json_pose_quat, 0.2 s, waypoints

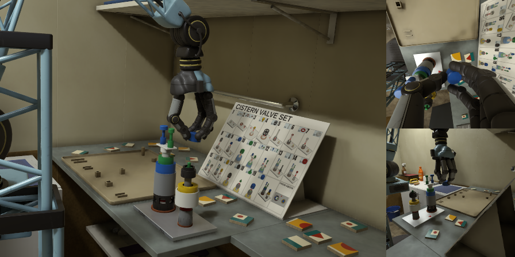R 209 -555 215, 0 -10 -99, 1 -99 10, 29, tips 0 -19 174, 30 5 172, 0 34 180, -30 4 173. Base. Camera -818 -86 447, 89 -41 -19, -40 -91 6
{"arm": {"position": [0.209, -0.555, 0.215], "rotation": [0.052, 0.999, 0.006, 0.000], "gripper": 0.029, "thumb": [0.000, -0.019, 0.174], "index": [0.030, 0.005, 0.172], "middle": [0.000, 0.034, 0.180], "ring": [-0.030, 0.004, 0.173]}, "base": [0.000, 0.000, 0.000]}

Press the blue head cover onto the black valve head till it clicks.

{"arm": {"position": [0.154, -0.549, 0.225], "rotation": [0.051, 0.999, 0.005, -0.003], "gripper": 0.014, "thumb": [0.000, 0.001, 0.166], "index": [0.030, 0.004, 0.172], "middle": [0.000, -0.004, 0.167], "ring": [-0.030, 0.003, 0.173]}}
